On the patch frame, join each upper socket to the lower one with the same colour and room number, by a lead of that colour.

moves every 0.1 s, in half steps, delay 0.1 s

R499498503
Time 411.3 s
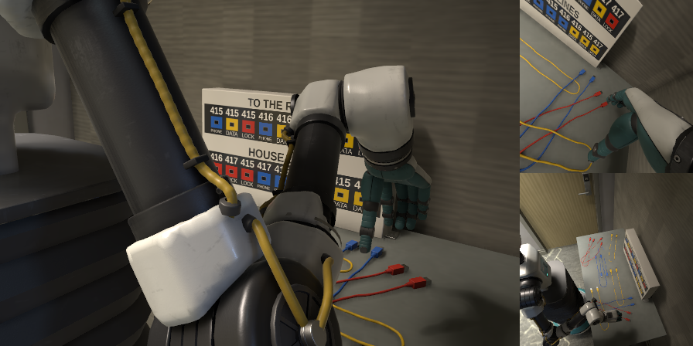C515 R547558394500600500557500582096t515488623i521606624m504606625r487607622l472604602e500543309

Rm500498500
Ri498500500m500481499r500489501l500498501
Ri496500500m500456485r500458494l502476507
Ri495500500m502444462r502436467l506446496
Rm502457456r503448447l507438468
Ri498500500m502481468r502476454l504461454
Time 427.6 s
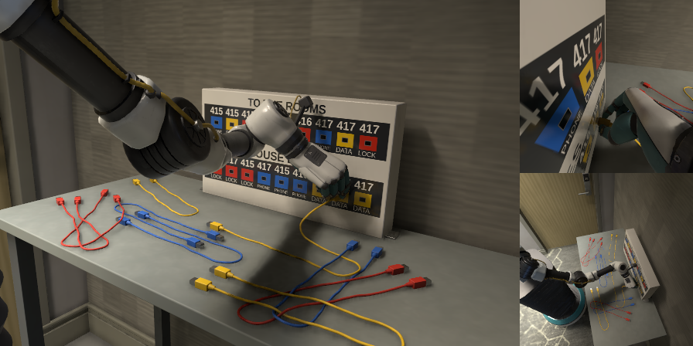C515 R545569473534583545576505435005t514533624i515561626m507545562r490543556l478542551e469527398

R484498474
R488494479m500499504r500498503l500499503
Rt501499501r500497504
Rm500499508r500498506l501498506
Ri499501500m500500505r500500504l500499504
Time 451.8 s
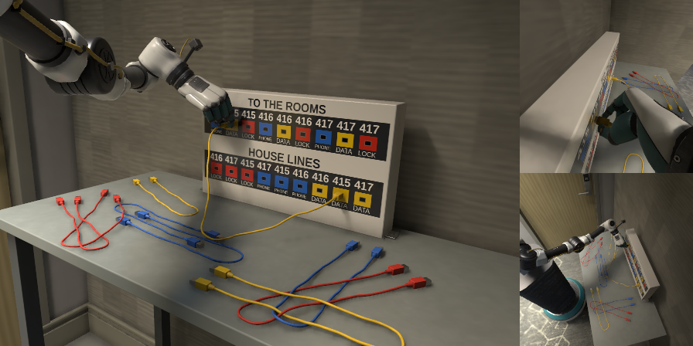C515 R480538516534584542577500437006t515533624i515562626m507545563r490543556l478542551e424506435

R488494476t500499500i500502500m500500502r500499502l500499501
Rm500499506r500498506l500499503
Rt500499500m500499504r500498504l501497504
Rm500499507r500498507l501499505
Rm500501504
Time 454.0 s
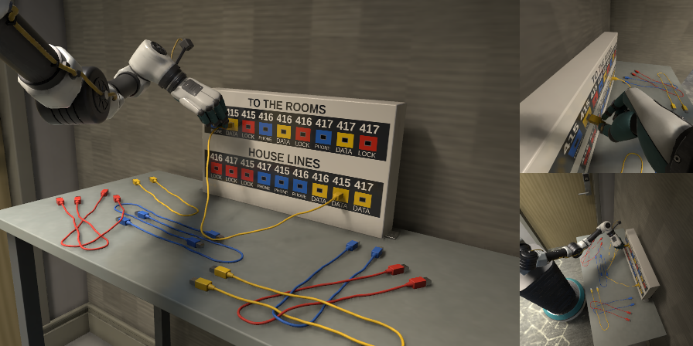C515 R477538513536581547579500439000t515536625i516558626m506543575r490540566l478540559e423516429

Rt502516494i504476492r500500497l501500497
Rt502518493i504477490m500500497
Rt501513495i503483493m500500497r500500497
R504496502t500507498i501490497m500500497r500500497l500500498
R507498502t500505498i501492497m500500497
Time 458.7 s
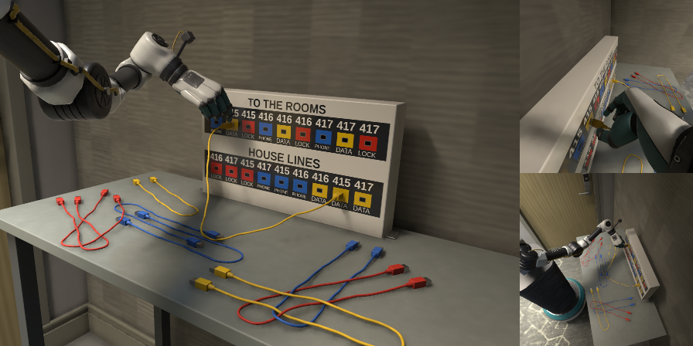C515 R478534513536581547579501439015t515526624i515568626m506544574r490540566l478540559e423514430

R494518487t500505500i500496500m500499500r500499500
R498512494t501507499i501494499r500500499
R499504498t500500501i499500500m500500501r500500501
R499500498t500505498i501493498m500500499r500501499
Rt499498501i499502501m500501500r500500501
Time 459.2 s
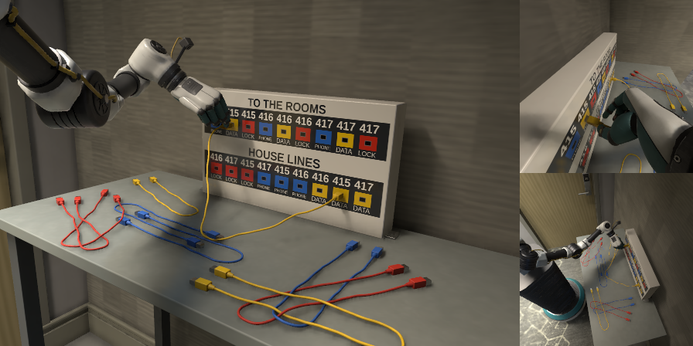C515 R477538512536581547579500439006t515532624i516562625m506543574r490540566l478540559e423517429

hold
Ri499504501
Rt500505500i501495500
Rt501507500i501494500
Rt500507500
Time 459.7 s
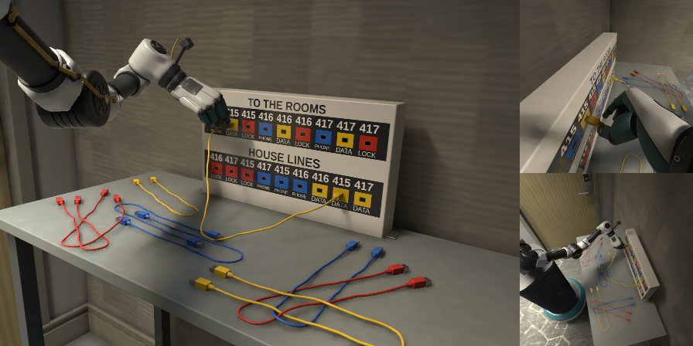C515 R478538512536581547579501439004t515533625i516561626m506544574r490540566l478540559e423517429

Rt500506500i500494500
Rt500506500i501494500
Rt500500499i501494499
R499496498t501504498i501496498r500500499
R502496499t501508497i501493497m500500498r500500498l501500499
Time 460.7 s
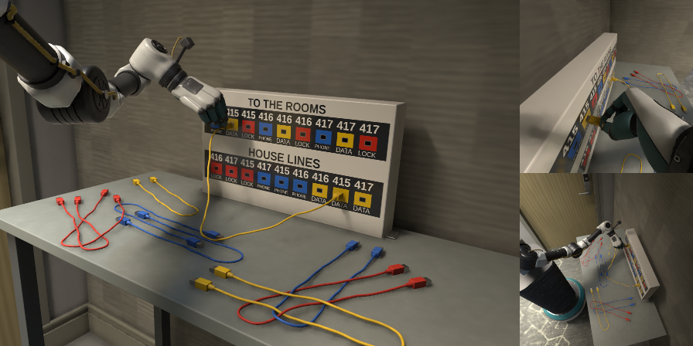C515 R478537513536581547579500439000t515542623i516553625m506544570r490540563l479540557e423516430

R505500522t502509497i502489496m500500498r500501498l500501498
R508500525t502510496i502488495m500500498r500501498l500501498
R509502529t502510496i502486495m500500498r500501498
R510502531t502511496i503485494m500500498r500501498l500500498
Rt502512495i503483493m500500498r499501498
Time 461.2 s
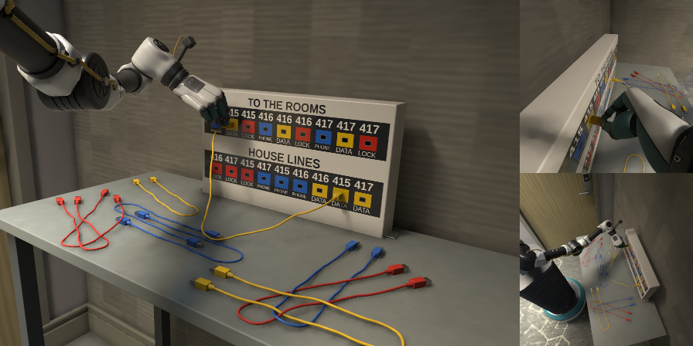C515 R478537514537581546578500438000t514544623i516555626m506544567r490542560l479541554e424511432

Rt503512495i504482492r499501498
Rt503513495i504480492m500500498l500501499
Rt503514494i503479491r500500498l500501499
Ri499478490m500501498r500500498l500501499
Rt509512495l500500499
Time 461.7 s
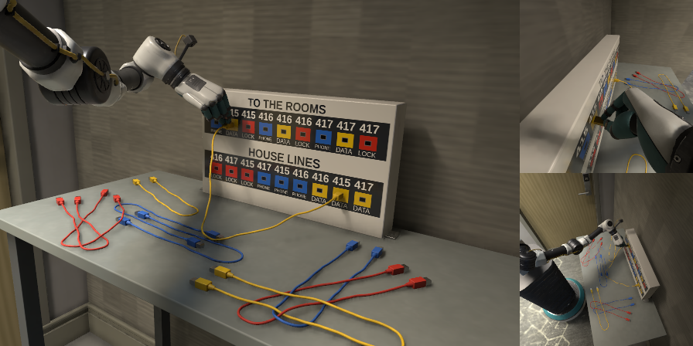C515 R479536516537581546578500438000t508547621i517558627m507544564r490542557l478541552e424508434

Rr500501499
R502510509
R502510496t507504498i500482492m500499502r500500502l501500501
R500510484t506491502i498495497m500500506r500497504l501497503
R498510481t506484503i498506499m500497509r500498505l501498507
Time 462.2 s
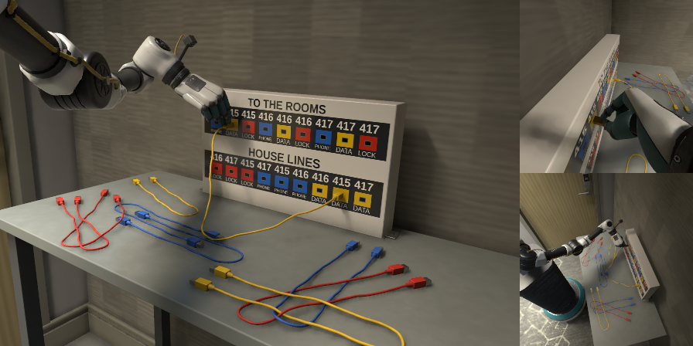C515 R479536515536580547579501439000t510545622i517556626m507545564r490543557l478541552e424510433

R493510485t505485502i499511500m500499505r500498507
R491506492t503485502i498514501m500500502
Rt501487501i498507500m500500502r500500504
Rt500497500i499501500m500500502r500500502l500500502
Rt499501500m500500502
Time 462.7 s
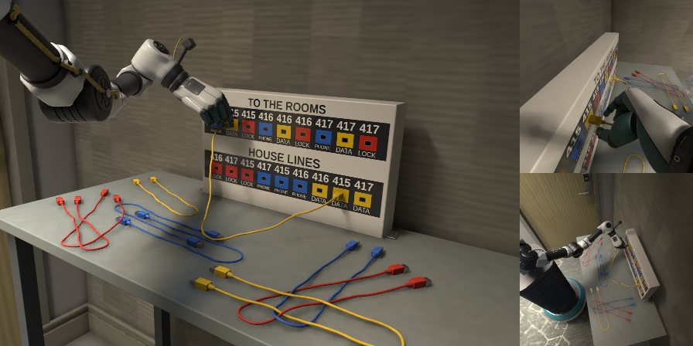C515 R479538514536581547579500439014t516526624i515566625m507543572r490540565l479539558e424515430

R498496494t499503500m500501502
Ri500499500
hold
Rt500498500i500502500
hold
R499492498
R499490498
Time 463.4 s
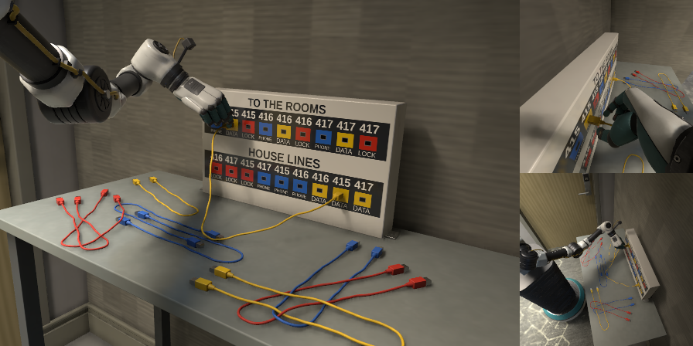C515 R479538513536581547579501439013t515527624i515567625m507544574r490540566l478539560e424515430

R496484495
R494478492
R492476494
R493480495
R496486495
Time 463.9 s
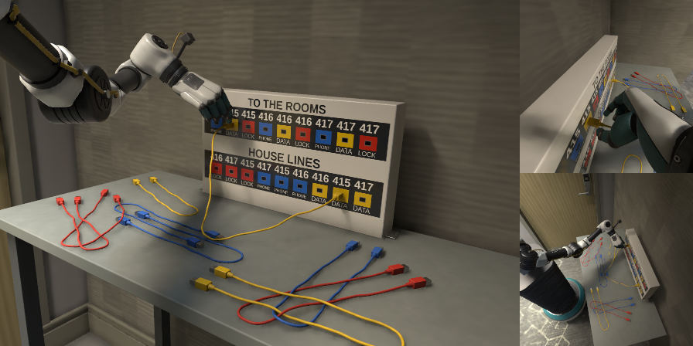C515 R478534513536581547579501439015t515526624i515567625m507544574r490540566l478539560e423515430

R497492497
hold
hold
hold
R483476486499498498500
R464460478497496497500
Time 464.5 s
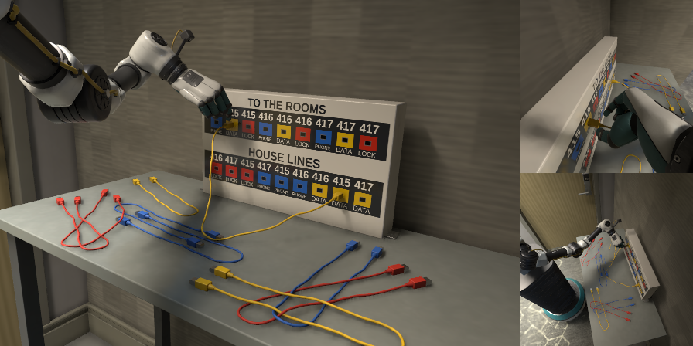C515 R478533513536581547579500439015t515526624i515567625m507544574r490540566l478539560e423515430

R432466493494490492500
R411490514491484489500
R409534525487478487500
R423572522485478489500
R436602517484478490500
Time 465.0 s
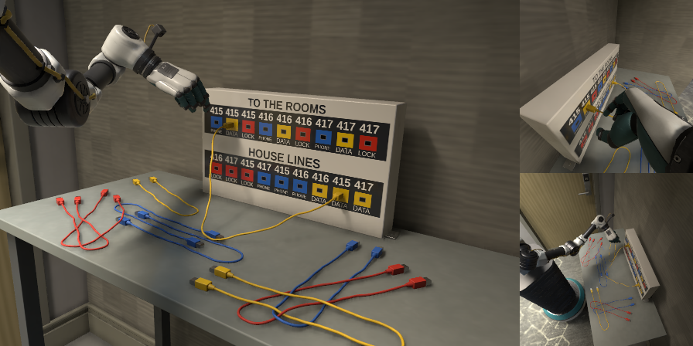C515 R462530513536581546585491448015t515526624i515567625m507544574r490540566l478539560e414517429

R449604511486478493500
R458598506488480495500
R463584502491482495500
R472560500495486497500
R479542499496490498500
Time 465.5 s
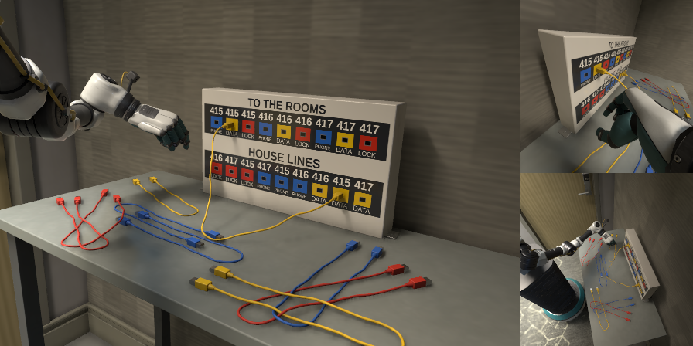C515 R449556517534584542592480465015t515526624i515567625m507544574r490540566l478539560e407521425

R489520499
hold
hold
hold
hold
B500500501
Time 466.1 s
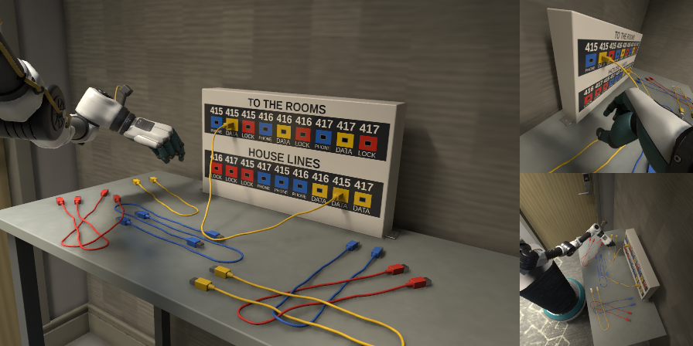C515 R446562517533585542593479470015t515526624i515567625m507544574r490540566l478539560e406522425

B498498511
B494493527
B490488545
B487484557
B486483561
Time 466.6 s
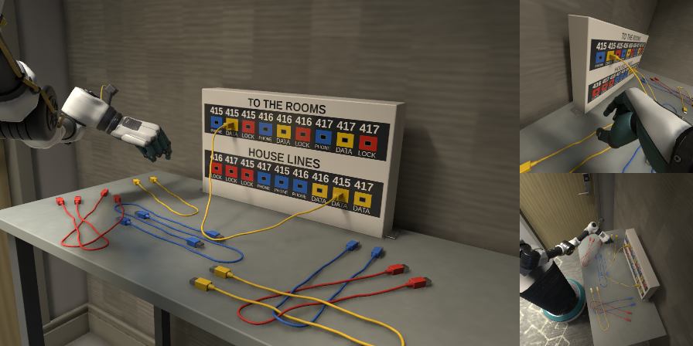C515 R434562521529585544595479478015t515526624i515567625m507544574r490540566l478539560e404522425

B487485556
B490489543
B494493525
hold
hold
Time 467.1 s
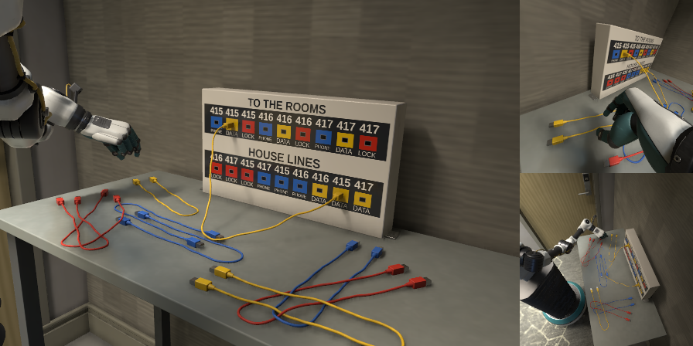C515 R416562523522585548597479493015t515526624i515567625m507544574r490540566l478539560e398522424

hold
hold
hold
R498504490502492504500
R493516486502484508500
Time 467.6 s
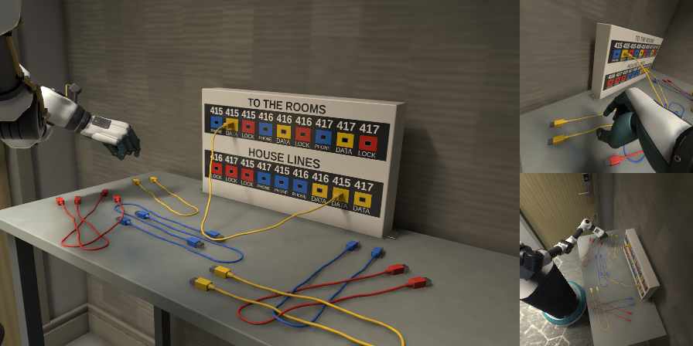C515 R416562523522585548597479493015t515526624i515567625m507544574r490540566l478539560e399522424

R489528477502474513500
R489530472503468516500
R489538463505460520500
R490540460508456521500
R491540462508460516500
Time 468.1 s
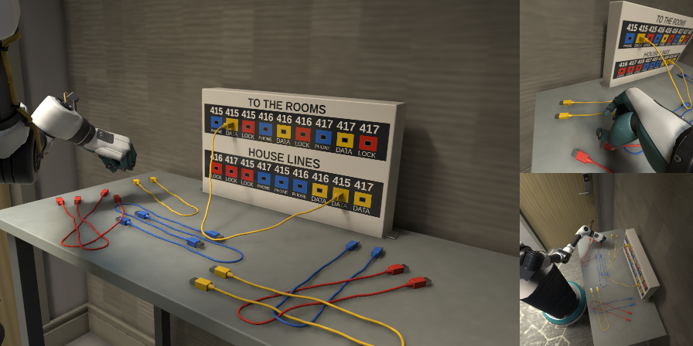C515 R412571517496585553598492520015t515526624i515567625m507544574r490540566l478539560e403537410

R491536467506466513500
R491528476504478509500
R495520485503486505500
R496512491502492504500
R498508492
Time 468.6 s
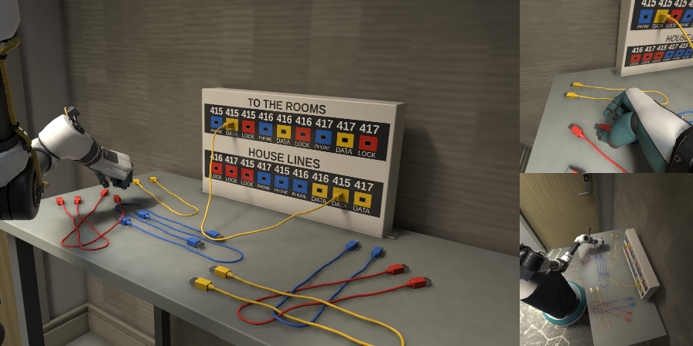C515 R410579511476581553591499541015t515526624i515567625m507544574r490540566l478539560e409546396

R497502495501498502500
hold
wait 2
R499498498
R499500498
R505514497499494498500
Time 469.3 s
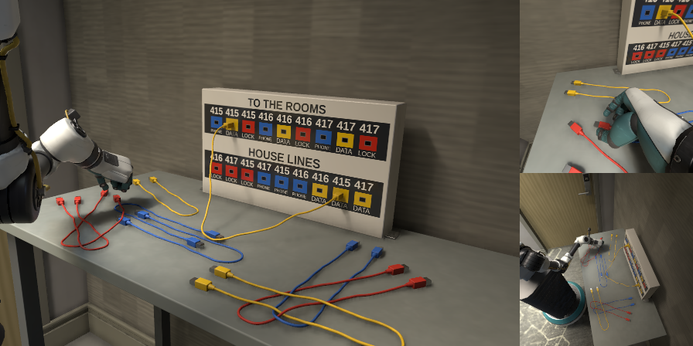C515 R410580510475581553590500543015t515526624i515567625m507544574r490540566l478539560e410547394

R510530498499490498500
R509536496500492500500
R503530496
R498514496
hold
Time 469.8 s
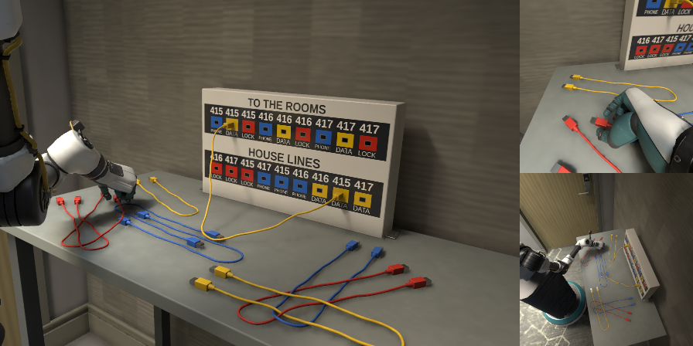C515 R411587510472581552588500547015t515526624i515567625m507544574r490540566l478539560e413548394

hold
hold
R500498500
hold
R498498501
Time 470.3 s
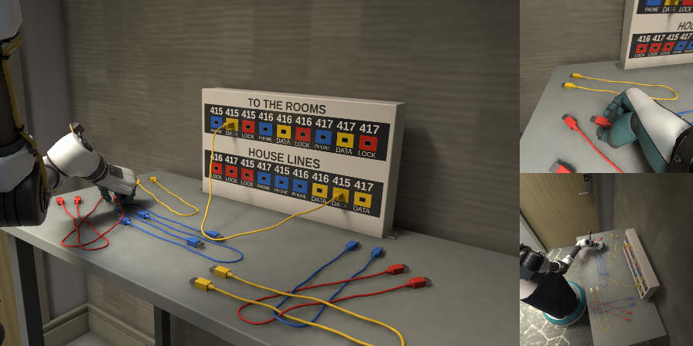C515 R411588510472581552588500547015t515526624i515567625m507544574r490540566l478539560e413548394

R498498501
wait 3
Rt499505500i500496500
hold
Ri500496500
Rt499505500i500495500
hold
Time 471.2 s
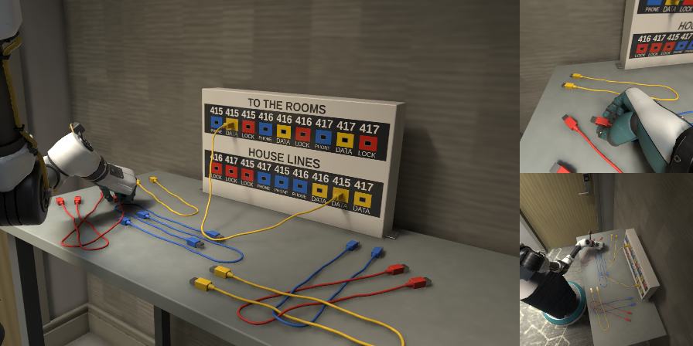C515 R411588511472581552588500547009t516530624i515563625m507544574r490540566l478539560e413548394

Rt499504500i500495500
Rt499505500i501495500
Rt499501500i500499500
Rt500509497i501492497m500499499r500500499l501500499
Rt501516494i503485494m500500497r500500497l501500497
Rt501521492i503481492
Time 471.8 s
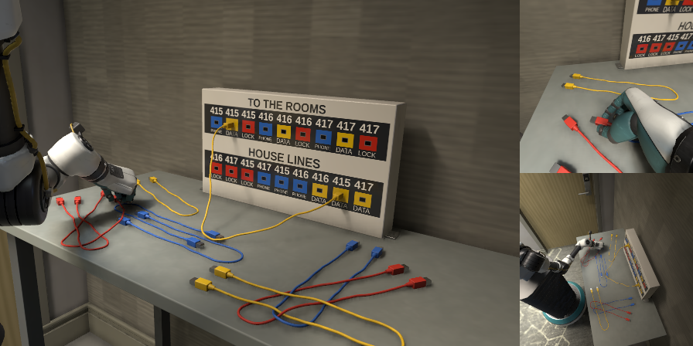C515 R411588510472581552588500547004t516533625i516559626m507544574r490540566l478539560e413548394

Rt500514495i502487495m500500497r500500497
R499482498t499508498i501492498m500500497r500500497l501500497
R502456495500502500500m500500497
R515436484498512501500t500508498m500500497r500500497
R534434464496528502500m500500497r500500497l500500498
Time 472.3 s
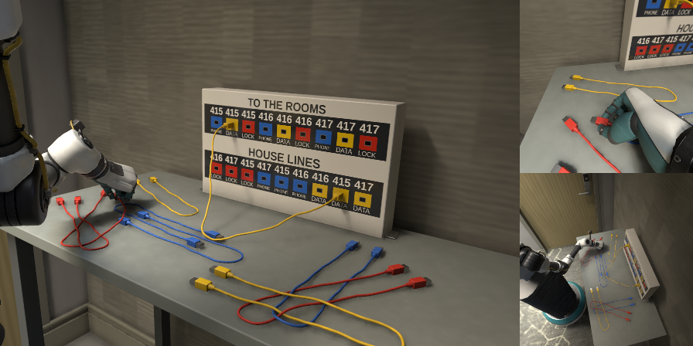C515 R411584510472581552589500546003t515534624i516559626m507544570r490540561l479539555e412548394

R552442446496542502500t502509497i502491496m500500497l500500498
R563454437496552502500t502512496i502489495m500500497r500501497l500500498
R568464434496556502500t502514495i502487495m500500497l500501498
R568468434496556502500t501515495i502485495m500500497
R569470436498556501500t502517494i503483494m500501498r500501499
